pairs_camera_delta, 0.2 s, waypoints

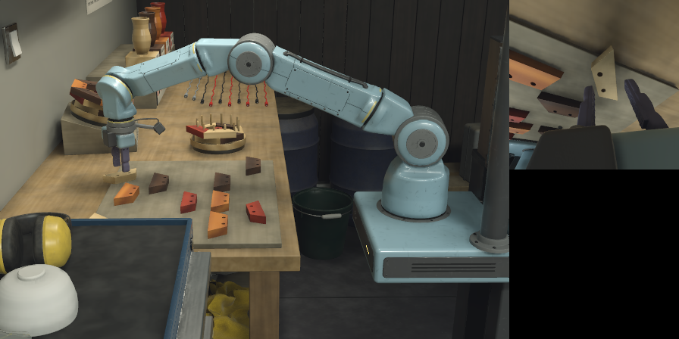R -315 -8 1636, 1 94 33, -58 -27 77, 41. Camera 603, 0 -94 -34

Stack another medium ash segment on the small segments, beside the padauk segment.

position x=-1 y=+12 z=+4 rotation rx=+0.0 ry=+0.0 rz=+0.1
